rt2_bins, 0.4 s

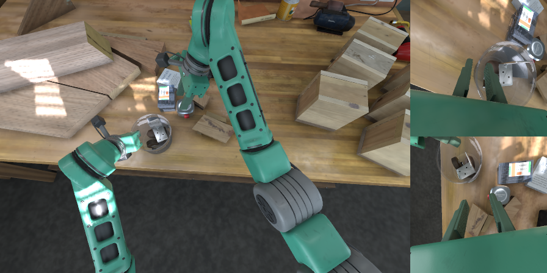R 558 2 165, -2 40 -92, 100 5 0, 43. L 523 189 68, 61 -9 -78, 0 -99 11, 26. Base. Head -12 68. Camera 256 -12 593, 37 -8 -93, -20 -98 0

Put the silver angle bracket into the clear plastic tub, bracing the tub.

0 135 66 139 130 127 91 83 128 128 134 128 128 128 191 128 128 128 128 128
